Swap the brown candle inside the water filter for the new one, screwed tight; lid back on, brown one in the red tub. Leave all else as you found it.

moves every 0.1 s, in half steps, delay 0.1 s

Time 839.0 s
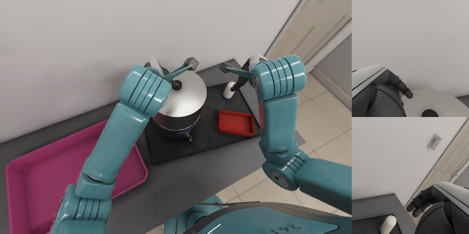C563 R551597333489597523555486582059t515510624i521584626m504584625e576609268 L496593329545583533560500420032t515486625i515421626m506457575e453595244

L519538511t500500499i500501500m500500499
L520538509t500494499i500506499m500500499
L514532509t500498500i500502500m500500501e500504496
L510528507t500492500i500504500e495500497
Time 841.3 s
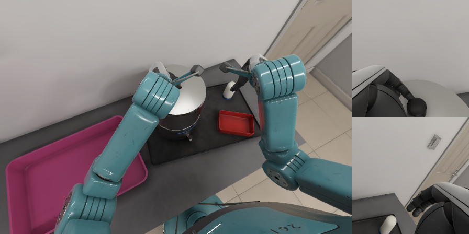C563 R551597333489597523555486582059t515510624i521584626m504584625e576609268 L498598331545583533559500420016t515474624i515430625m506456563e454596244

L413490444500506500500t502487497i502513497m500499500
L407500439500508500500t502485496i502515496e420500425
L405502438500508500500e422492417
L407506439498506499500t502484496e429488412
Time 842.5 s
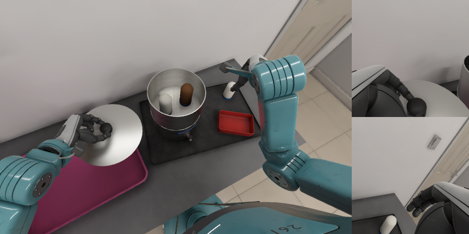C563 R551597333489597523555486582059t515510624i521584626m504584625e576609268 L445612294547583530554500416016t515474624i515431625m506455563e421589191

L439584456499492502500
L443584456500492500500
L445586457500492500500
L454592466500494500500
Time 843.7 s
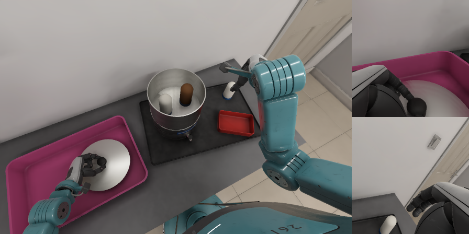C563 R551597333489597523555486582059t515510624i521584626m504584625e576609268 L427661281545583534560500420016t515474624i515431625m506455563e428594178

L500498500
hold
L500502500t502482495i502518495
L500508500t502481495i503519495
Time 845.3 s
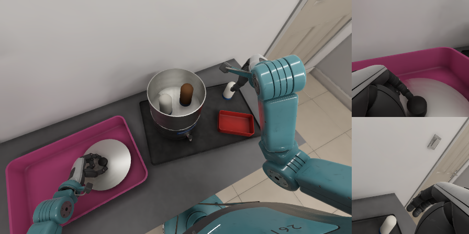C563 R551597333489597523555486582059t515510624i521584626m504584625e576609268 L427665281545583534560500420025t515481624i515425625m506456567e428595180

Lm500501505
Lm500501504
Lm500500502
hold
Lm500500501
hold
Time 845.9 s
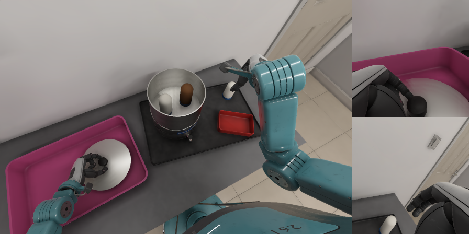C563 R551597333489597523555486582059t515510624i521584626m504584625e576609268 L427665281545583534560500420026t515482624i515425625m506457574e428595180

Rt500497500i499503500m500495498
Rt500491501i498510501m500479489
Rt500484500i496516500m501466472
Rt500482499i495516498m502468458
Rt500487498i496510497m502481466
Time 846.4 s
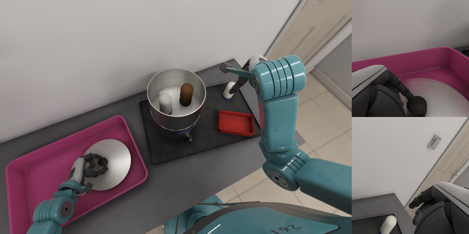C563 R551597333489597523555486582064t515497625i518599626m504555605e576609268 L427665281545583534560500420026t515482624i515425625m506457574e428595180

Ri498505498
Rm500498493
Rm500500495
Rt500503501i500496501 L500498500t500501500i500499500
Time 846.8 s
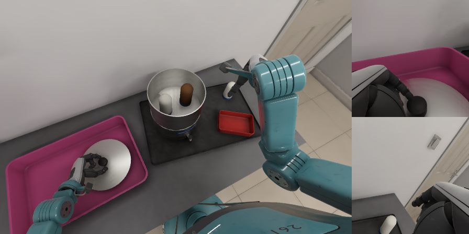C563 R551597333489597523555486582070t515488623i515603624m506543578e576609268 L427665281545583534560500420026t515482624i515425625m506457574e428595180

R496502500t500509501i500491501 L498484499
R490502502498498499500t500511501i500488500m500500499 L497466496t500497500i500503500
R483502503496496498500t500512500i500494499 L507442499503504504500t501495500i501505500
R479502503496496498500t500511500i500497498 L522424506507510508500i500505500
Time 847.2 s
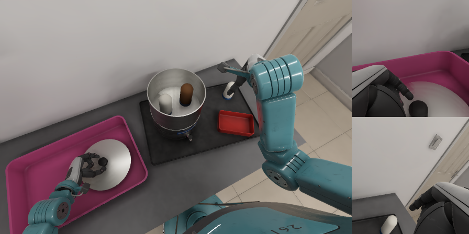C563 R550598333489597523555487583054t515498624i515590627m506544575e576609268 L427660280545583534560500420025t515481624i515425625m506457574e428594178

R471506504496494498500t500506500i500500499 L544428518513518515500t500495500i500505500
R466506506495494496500t500506500i500496500 L563440527516522518500t500496500i500505500
R459506507494492495500t500504500i500495500e483486517 L572448531518524519500t500496500i500505500
R455508508493492497500i500496500e484484519 L573448532519524520500t500499500i500503500
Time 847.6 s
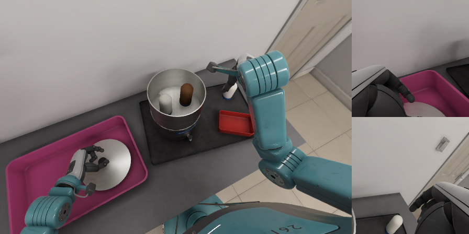C563 R543599334491598519551488585043t515507624i515588625m506544574e573607269 L437646284540585536548514413017t515476624i515431625m506457574e428593175

R454508509493490497500t501514499i501486499m500500498e483482518 L573448532519524520500t500492498i501508498m500500498
R452508509493490497500t500503500i500496500m500500499e481480518 L573448532519526520500t500499500i500502500m500499500
R452508509493490497500t500498500i500502500m500500501e483480518 L573448532518526519500t501493499i501507499m500500499
R452508509491492496500m500500501e484478521 L572450529518524519500t500502501i500497501m500500501
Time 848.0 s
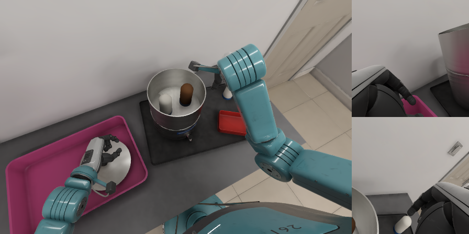C563 R533601336493599513545492589031t515515624i516579625m506544573e569604273 L452635291534585541528532410010t515471624i516436625m506456573e431597178

R454508509492492494500e486476525 L572450529519524520500
R454508509494490495500e488474525 L572450531519524520500i499495501
R454508509493490497500e491474524 L573448532518526519500i499498500
R455508508493492497500e488470525 L572448531518526519500
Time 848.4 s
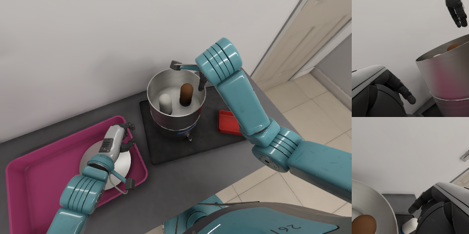C563 R524602337497600507538495592039t515510624i516584625m506544574e566599278 L467624298528584547506547412012t515472624i516434626m506456574e433601184

R457506507493492497500e489472524 L572450531518524519500
R462506506495492497500e492472523 L572450529519524520500
R469504505496494498500e492476516 L571452528518524519500
R476504504496496498500e494480513 L564454528517522517500
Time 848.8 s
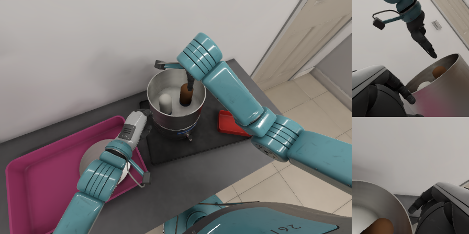C563 R515604338500600502533498594039t515510624i516584625m506544574e563592283 L482613305525581553483557420012t515473625i515434625m506456574e434603195

R481504502496496500500e495486511 L550464521512518512500
R488502503e498490510 L533476513509512509500
L517488506505506504500
L505496503
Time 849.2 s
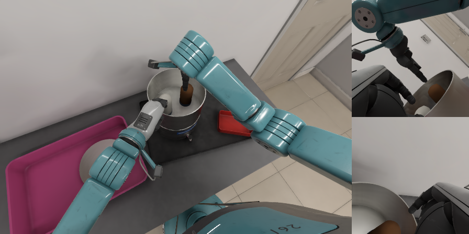C563 R512605339500600500531500595039t515510624i516584625m506544574e562589285 L491607309524579557469561427012t515473625i515434625m506456574e435603205

R500500500 L500500500
hold
hold
R498512499e509500504 L500508500
R498526499e516502508 L500514500
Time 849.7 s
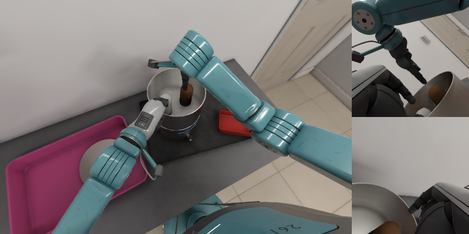C563 R511605339500600500531500595039t515510624i516584625m506544574e562589285 L491607309524579557469561427012t515473625i515434625m506456574e435603206

R498536499e520504509 L500522500
R498542499e519506507 L500526500
R498542499e519506507 L498526499
R500542500e519504507 L500524500t500496500i500503500
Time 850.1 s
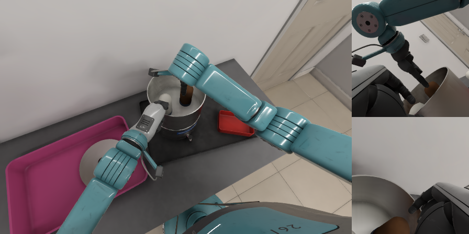C563 R511613339500600500531500595039t515510624i516584625m506544574e566589287 L491611309524579556469561427012t515473625i515434625m506456574e435604204

R502536501e515504505 L500522500t500494500i500505500
R502528501t500504500i500497500e512502503 L500516500
R500516500t500510500i500492500e509500504 L500510500t500495500i501505500
R502506501t500504500i500495500e508496506 Lt500495500i501505500
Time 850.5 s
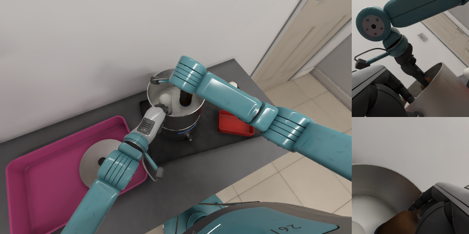C563 R511619339500600500531500595036t515512624i516582625m506544574e569590288 L491615309524579556469561427005t515467625i515439625m506456574e436604203

Rt500510499i500491499m500500499e506496505 L500500500t500495500i501505500
Rt502521496i502479496m500500497 Lt499495500i500505500
Rt503534490i504467490 Lt500498500i500501500
Rt503535489i504465489m500500497 Lt501493497i501508497m500500499
Rt503537487i504462486m500500497 Lt502486494i503515494m500500497
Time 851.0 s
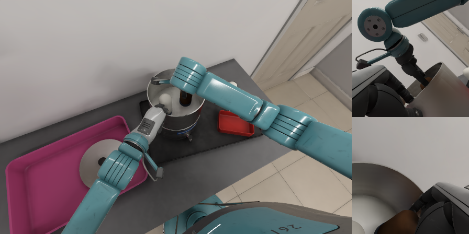C563 R512620339500600500531500595024t516520624i516576625m506544572e570590289 L491615309524579556469561427000t515463625i516442626m506456574e436604203

R500500500500486500500i504463487m500500497 Lt502481492i503519491
R500500500500464500500t503534489i504466489m500500497 L500502500i503518492m500500497
R500500500500440500500t502531491i504469491m500500497 Lm500500497
R500502500500418500500t498527493i504472493m500500497 Li503517493m500500497
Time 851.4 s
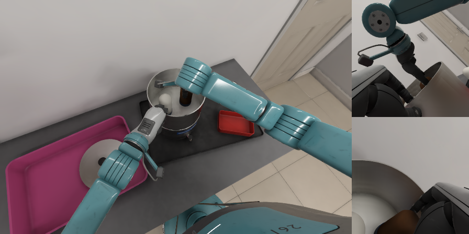C563 R512620339500600500515500599024t519520624i516576625m506544568e573590290 L491616309524579556469561427000t516460623i516445624m506456571e436604203

R498502499500406500500t496524494i501474494m500500497 Lm500500497
R498502499500402500500t496522494i502476494m500500497
R500502500500402500500t497520495i503478495m500501498e569482523 Lm500500497
R502502501500402500500t500518496i503480496m500501498
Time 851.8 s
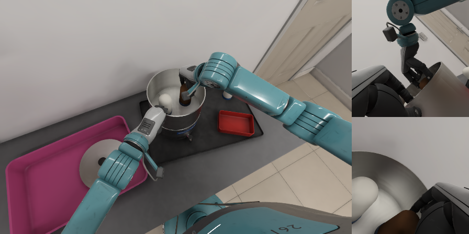C563 R511620339500600500450500587024t515520624i514576625m506544564e588591293 L491616309524579556469561427000t516460623i516445625m507456567e436604203

R502502501498404499500 Lm500500497
R502502501497404501500t501519496i503478495
R502502501497404501500t501521495i503477494
R500502500500402500500t502522495i503476494 Lm500499498
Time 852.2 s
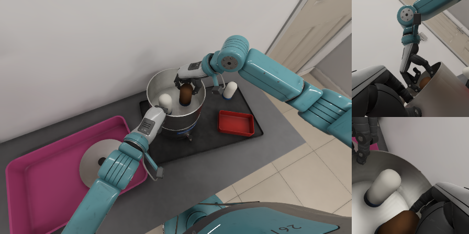C563 R511620339500600500406500535025t514520624i515576625m506545563e596585298 L491616309524579556469561427000t516460623i516445625m507456564e436604203

R500500500500410500500t502523494i503475494
R500500500500426500500t502525493i503474493
R498500499500450500500t500513498i501487498
Rt499500500i499500500
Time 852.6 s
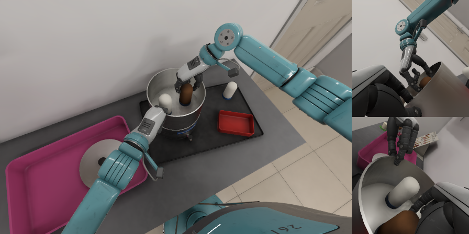C563 R512620339500600500403500477025t515520624i516575625m506545563e588578302 L491616309524579556469561427000t516460623i516445625m507455563e436604203

R501500498500508500500t500499500i500501500
R500502500500538500500t500499500i500502500
R500502500500568500500t501499500i501502500
R500500500500592500500t501498500i500503500
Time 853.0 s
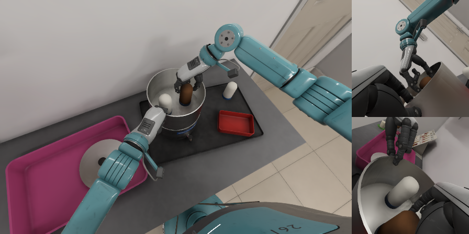C563 R511620339500600500401500490029t514517624i515578625m506545563e589578301 L491616309524579556469561427000t516460623i516445625m507455563e436604203

R501498498500604500500t501494500i500505500m500499504
R499498497500606500500t501495500m500499506
R498500499500608500500t501497500i500501500m500500506
R497500501502608501500i500499500m500500506
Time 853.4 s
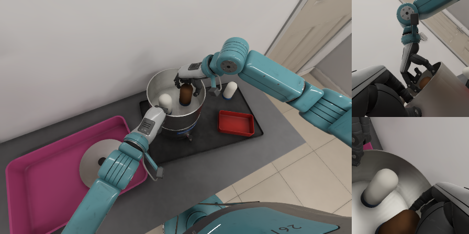C563 R512620339501600500419501559036t515512624i515582625m506544567e597585298 L491616309524579556469561427000t516460623i516445625m507455563e436604203

R499498502502608501500m500500506
R499498502500610500500
R499500502500610500500t500501500
R500500500501608498500
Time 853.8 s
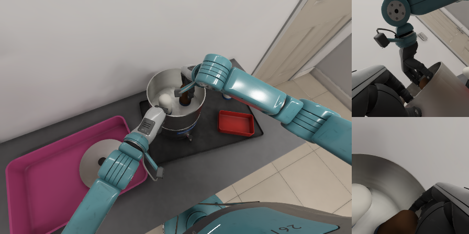C563 R511619339499600499485500599036t515512624i515581625m506544574e586590294 L491616309524579556469561427000t516460623i516445625m507455563e436604203

R501500498499608497500e400470487
R499500497499608497500e407440501
R500500500501600498500t500505500i500495500e418424506
R500498500501582498500e430426503
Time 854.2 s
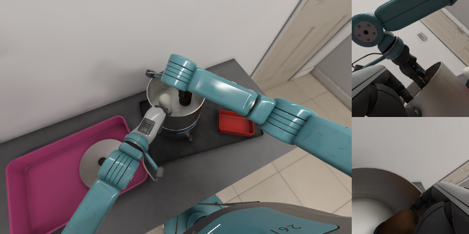C563 R511619339500600499558501581035t515513624i515581625m506544574e566584291 L491616309524579556469561427000t516460623i516445625m507455563e436605203

R502498501500556500500i500495500
R500498500500526500500t499500500i500499500
Rt500508499i500491499m500500499
R500500500500500500500t501520496i502480496m500500497
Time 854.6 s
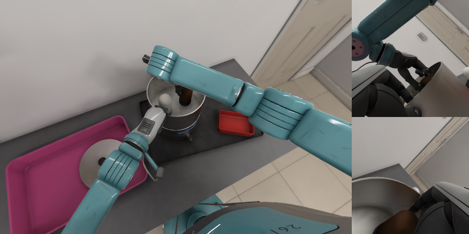C563 R511619339500600500582500557029t515516624i515577625m506544574e555574291 L491616309524579556469561427000t516460623i516445625m507455563e436605203

Rt502528493i503471492
R500500500500496500500t502522495i503477494m500500497e508498506
R500500500500474500500t502520496i502478495m500500497e536502523
R500500500500448500500t502517497i502482497m500500497e566500539
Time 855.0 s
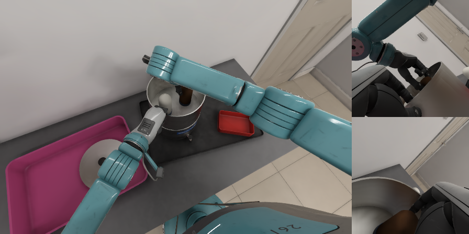C563 R511619339500600500580500560025t515519624i516575625m506544570e555573291 L491616309524579556469561427000t516460623i516445625m507455563e436605203

R500500500500420500500t501514497i501485497m500500497e592494549
R500502500500402500500t500511498i501488498m500500497
R500502500498392499500t500509499i501490499m500500497e608498537
R501502498498392499500t500507499i502492499m500500497
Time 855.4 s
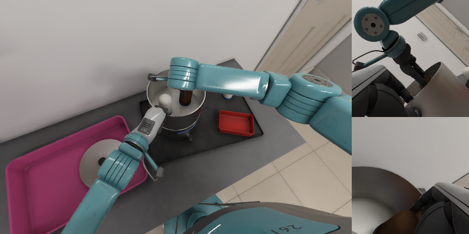C563 R511619339500600501532499595026t516519624i514575625m506544566e573573300 L491616309524579556469561427000t516460623i516445625m507455563e436604203

R499502497497392501500
R498502499497392501500t499506499i501492499m500501498
R498502499499392502500t499507499i501490498
R499502497499392502500t500510499i502486498
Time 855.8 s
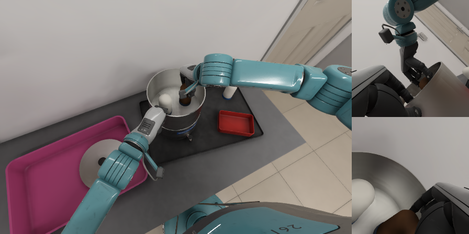C563 R512619339501600500456500590026t515519624i515577625m506545563e593572305 L491616309524579556469561427000t516460623i516445625m507455563e436604203

R499502497499398502500i502485498
R500502500497406501500t501511498i502484497
R500502500497410501500i502485498
R498502499499412502500t502510499i502486498
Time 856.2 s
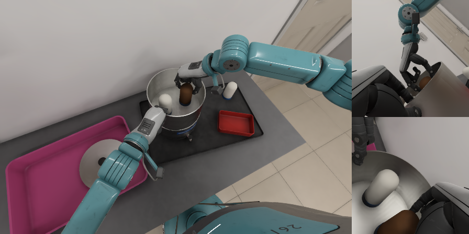C563 R512619339501600500408501538026t514520624i515577625m506545563e602568306 L491616309524579556469561427000t516460623i516445625m507455563e436604203

R498502499500416500500t502509499
R498502499498424499500i501487498
R499500497498436499500t501506499i501492499
R499502497498462499500t500502500i500498500 Lt502485494
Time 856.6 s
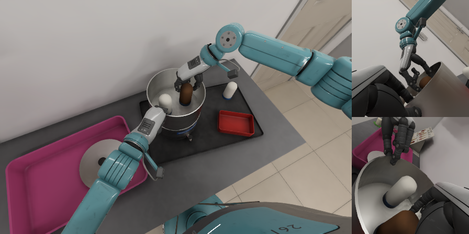C563 R511619339500600500402500482026t514519624i515576625m506545563e594568306 L491616309524579556469561427000t516460623i516445625m507455563e436604203

R499502497500494500500t499500500i501501500
R501502498500528500500t500499500i501502500
R500502500500556500500i500503500
R500500500498574499500t501498500i500503500
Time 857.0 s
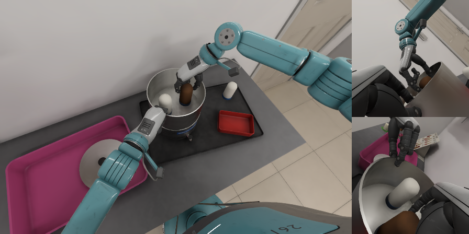C563 R512619339500600500401500485029t513517624i515578625m506545563e592568306 L491616309524579556469561427000t516460623i516445625m507455563e436604203

R500500500500582500500t501497500i500504500
R500500500500586500500t501496500i500502500m500499502
R498498499499588502500m500499506
R497498501499592502500
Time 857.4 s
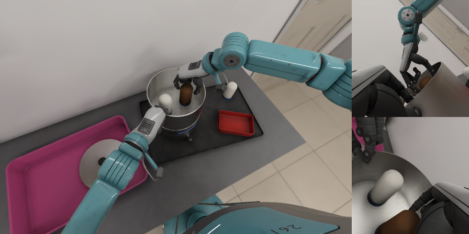C563 R512619339501600500409501542034t514514624i515582625m506544564e601568306 L491616309524579556469561427000t516460623i516445625m507455563e436604203

R497500501500600500500m500500506
R499500502502606501500m500500506
R499498502502610501500
R499500502500610500500e413514488
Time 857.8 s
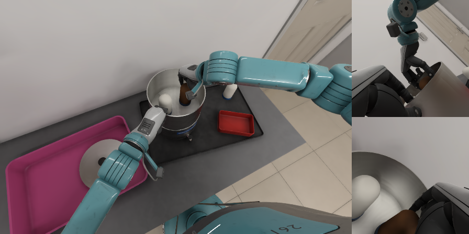C563 R511619339500600500460500592035t514513624i515582625m506544572e596571305 L491616309524579556469561427000t516460623i516445625m507455563e436604203

R499500502501610498500t501500500
R499500502501608498500
R499500497501608498500e391494469
R500502496499604497500t500504500i500496500e397470470
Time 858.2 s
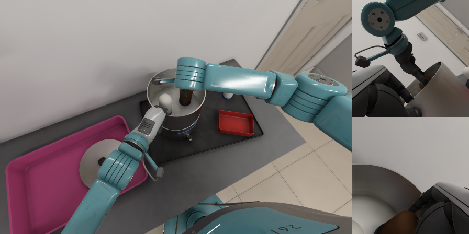C563 R511619339499600500537500593035t515513624i515582625m506544574e577574301 L491616309524579556469561427000t516460623i516445625m507455563e436605203

R499500497498588499500t500505500i500495500e410454476
R500500500500564500500i500495500e434456480
R503500499500534500500t500501500i500499500
Rt501509499i501490499m500500499
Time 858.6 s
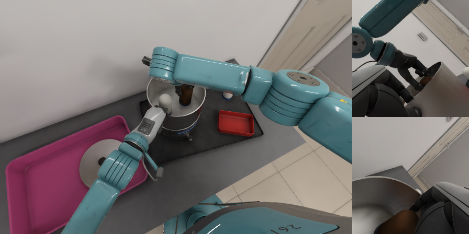C563 R511619339500600500581500559029t515517624i515578625m506544574e559567296 L491616309524579556469561427000t516460623i516445625m507455563e436604203

R500500500500502500500t501521496i502478496m500500497
Rt502528492i503471492
Rt502525494i503475494m500500497
R500498500500498500500t502522495i503477495m500500497
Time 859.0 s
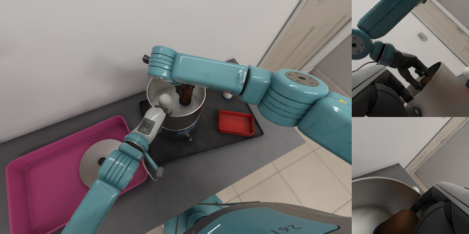C563 R511619339500600500582500557025t515520624i515576625m506544571e557566295 L491616309524579556469561427000t516460623i516445625m507455563e436604203

R500498500500480500500t501517497i502482497m500500497e521496516
R499500502500456500500t501513498i501486498m500500497
R499500502500428500500t501509498i501489498m500500497
R499500502500406500500t501507499i501492499m500500497
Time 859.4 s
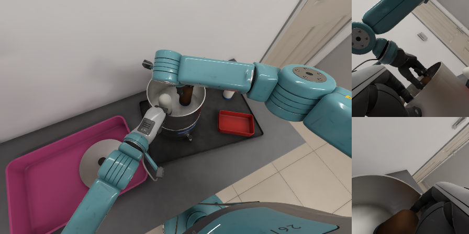C563 R511619339500600500568500573026t515519624i514576626m506544567e562566298 L491616309524579556469561427000t516460623i516445625m507455563e436605203

R500502500500394500500t501505499i501493499m500500497e603492539
R498500499500392500500m500501499
R498500499498392499500t501508499i501491499
R498500499497392501500t501511499i502488499m500501499e591484514
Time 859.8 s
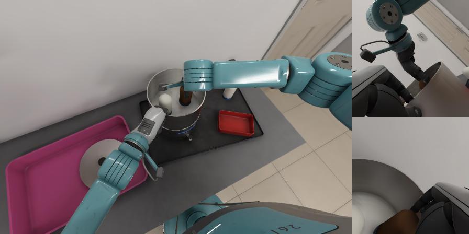C563 R511619339501600501499499600027t515518624i514577625m506544564e582565306 L491616309524579556469561427000t516460623i516445625m507455563e436605203

R498500499497392501500t501513498i502486498
R499502497499392502500t501512498i502487498
R499502497499400502500t501509499i502488498
R499502497499410502500t501508499i502489498m500500499
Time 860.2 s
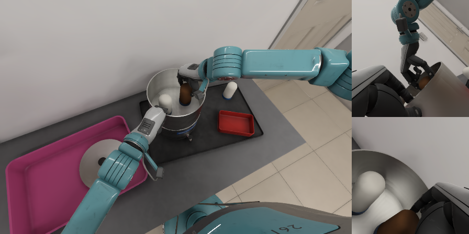C563 R512619339501600500429500571026t515519624i514577626m506545563e599562308 L491616309524579556469561427000t516460623i516445625m507455563e436604203

R498502499500418500500t501507499i502490499
R498500499500420500500
R498500499498422499500t502510499i502488499
R498500499498424499500i502487498
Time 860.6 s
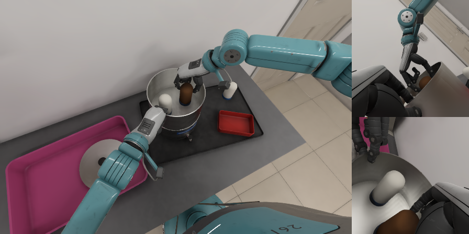C563 R512619340500600500402500519027t514519624i515577626m506545563e601560308 L491616309524579556469561427000t516460623i516445625m507455563e436604203

R499500497500428500500i501488498
R500500496499438502500t501507499i501492499
R500500496500466500500t500502500i500499500
R499502497500496500500t500499500i501501500
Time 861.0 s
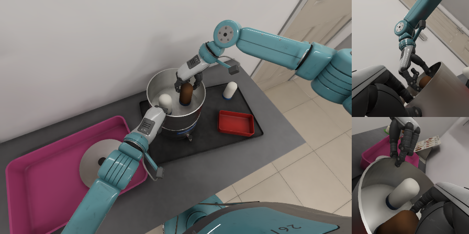C563 R511619339500600500404500473028t515518624i514576625m506545563e591563307 L491616309524579556469561427000t516460623i516445625m507455563e436604203

R500502500501530498500i500502500e532492502
R500502500501556498500t501499500i500503500
R500500500503570499500t501498500i500503500
R500498500502574501500t500496500i500504500m500499503
